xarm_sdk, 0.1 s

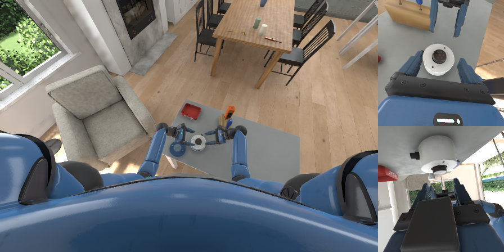R 431 -105 125, 0 81 -59, -100 -1 0, 61. L 431 -4 125, 0 -82 -57, -100 0 0, 88. Base. Camera 95 3 932, 47 2 -88, 5 -100 0
right.set_servo_cartesian([430.8, -104.7, 125.5, 180.0, 54.0, -89.7])
right.set_gripper_position(553)
left.set_servo_cartesian([430.8, -4.0, 125.4, 179.6, -54.9, -89.4])
left.set_gripper_position(792)
base.move(0.0, 0.0, 0.0)

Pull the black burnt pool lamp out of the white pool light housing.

right.set_servo_cartesian([431.4, -94.7, 119.2, 180.1, 54.0, -89.7])
left.set_servo_cartesian([430.7, -4.0, 125.3, 179.6, -54.9, -89.4])
base.move(0.1, 0.0, 0.0)
